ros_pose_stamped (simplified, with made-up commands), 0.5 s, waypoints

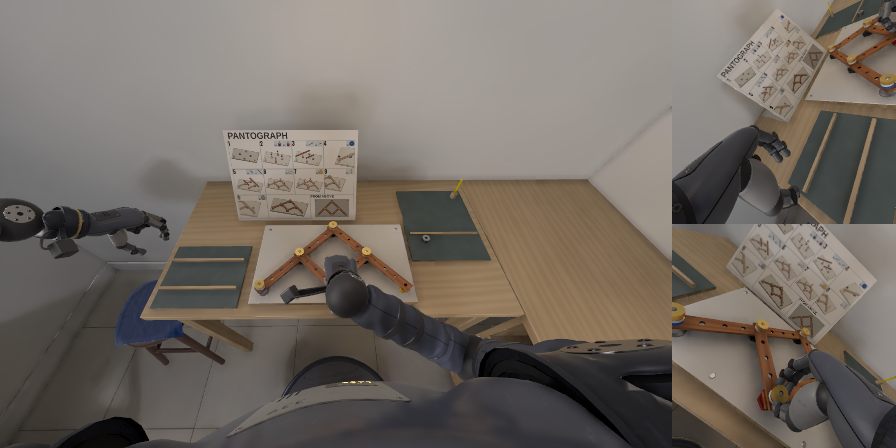R 357 -39 71, 0 1 -100, 100 -6 -1, 17, tips 14 32 124, 24 65 125, 5 62 124, -10 43 56, -22 42 51. L 501 412 152, 0 0 -100, -74 68 0, 41, tips 15 -19 124, 24 -75 125, 6 -75 125, -10 -40 65, -21 -39 59. Base. Head -9 53. Camera 123 -11 641, 60 -9 -80, -15 -99 0
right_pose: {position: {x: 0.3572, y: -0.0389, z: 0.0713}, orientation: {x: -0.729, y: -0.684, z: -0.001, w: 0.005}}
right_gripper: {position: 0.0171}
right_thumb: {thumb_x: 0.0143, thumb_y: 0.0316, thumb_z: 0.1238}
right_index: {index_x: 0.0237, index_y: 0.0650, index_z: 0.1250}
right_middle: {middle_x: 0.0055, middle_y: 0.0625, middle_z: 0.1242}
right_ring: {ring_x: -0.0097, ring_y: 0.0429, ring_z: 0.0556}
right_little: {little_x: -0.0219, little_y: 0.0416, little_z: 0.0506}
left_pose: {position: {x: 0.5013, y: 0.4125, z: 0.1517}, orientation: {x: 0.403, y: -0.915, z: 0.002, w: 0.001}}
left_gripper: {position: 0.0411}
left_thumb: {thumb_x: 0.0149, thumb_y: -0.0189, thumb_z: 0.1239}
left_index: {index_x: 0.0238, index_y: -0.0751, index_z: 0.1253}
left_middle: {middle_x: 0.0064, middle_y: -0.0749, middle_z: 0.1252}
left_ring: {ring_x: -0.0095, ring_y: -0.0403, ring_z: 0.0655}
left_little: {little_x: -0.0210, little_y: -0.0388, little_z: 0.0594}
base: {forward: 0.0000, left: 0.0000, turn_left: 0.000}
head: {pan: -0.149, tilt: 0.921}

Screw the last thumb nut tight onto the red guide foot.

right_pose: {position: {x: 0.3576, y: -0.0378, z: 0.0715}, orientation: {x: -0.867, y: -0.498, z: -0.002, w: -0.001}}
right_gripper: {position: 0.0269}
right_thumb: {thumb_x: 0.0140, thumb_y: 0.0259, thumb_z: 0.1239}
right_index: {index_x: 0.0240, index_y: 0.0697, index_z: 0.1249}
right_middle: {middle_x: 0.0055, middle_y: 0.0671, middle_z: 0.1243}
right_ring: {ring_x: -0.0097, ring_y: 0.0419, ring_z: 0.0556}
right_little: {little_x: -0.0216, little_y: 0.0416, little_z: 0.0506}
left_pose: {position: {x: 0.5014, y: 0.4126, z: 0.1518}, orientation: {x: 0.403, y: -0.915, z: 0.002, w: 0.001}}
left_gripper: {position: 0.0414}
left_thumb: {thumb_x: 0.0150, thumb_y: -0.0187, thumb_z: 0.1239}
left_index: {index_x: 0.0238, index_y: -0.0754, index_z: 0.1252}
left_middle: {middle_x: 0.0064, middle_y: -0.0750, middle_z: 0.1251}
left_ring: {ring_x: -0.0096, ring_y: -0.0403, ring_z: 0.0652}
left_little: {little_x: -0.0214, little_y: -0.0395, little_z: 0.0587}
